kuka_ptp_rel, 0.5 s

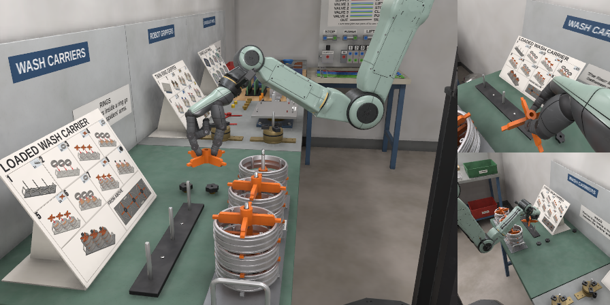R joints -11 11 110 18 -83 7, 595 208 182, -8 33 -94, 97 26 1, 8, tips 20 37 149, 21 74 150, 8 54 76, -14 52 67. Torso joints 777. Base. Camera 369 1184 543, 16 -92 -35, -99 -16 -2

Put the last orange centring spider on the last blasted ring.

PTP_REL {A1 3.83, A2 -3.44, A3 13.19, A4 12.62, A5 -16.76, A6 -12.42}
GRIP(0.0)
